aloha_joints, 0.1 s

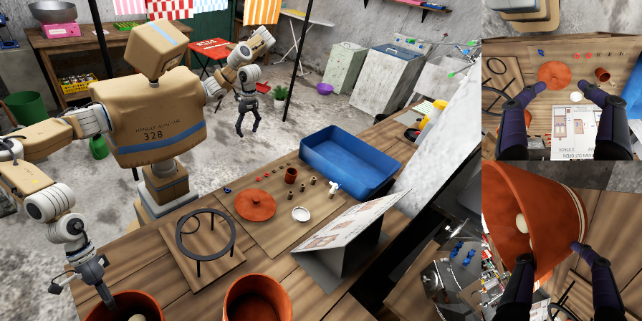R joints 118 52 -123 85 -45 -1 -62, 590 -412 168, 60 6 -79, -79 -10 -61, 10, tips 0 -6 144, 0 21 150. L joints 159 36 -117 124 -74 44 83, 314 255 307, 13 0 -99, 0 100 1, 51, tips 0 35 146, 0 -33 147. Torso joints 458. Base. Camera 954 -362 907, -56 52 -65, 62 78 9
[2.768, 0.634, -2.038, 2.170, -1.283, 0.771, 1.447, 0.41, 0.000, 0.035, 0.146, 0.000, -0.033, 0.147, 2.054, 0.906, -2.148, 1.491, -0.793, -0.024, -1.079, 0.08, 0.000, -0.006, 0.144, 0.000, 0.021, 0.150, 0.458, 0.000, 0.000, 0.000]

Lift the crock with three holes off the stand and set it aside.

[2.770, 0.637, -2.038, 2.172, -1.284, 0.773, 1.446, 0.41, 0.000, 0.035, 0.146, 0.000, -0.034, 0.147, 1.985, 0.957, -2.103, 1.520, -0.724, -0.106, -1.126, 0.00, 0.000, 0.017, 0.129, 0.000, -0.031, 0.117, 0.458, 0.000, 0.000, 0.000]
